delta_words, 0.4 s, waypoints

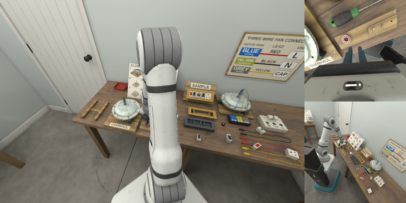R -21 641 485, 0 100 1, 85 0 -53, 18. Base. Head -35 43. Camera 706, 0 68 74, 100 0 0

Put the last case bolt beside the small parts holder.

R left 141 up 27 away 14 cw 14 B500500500
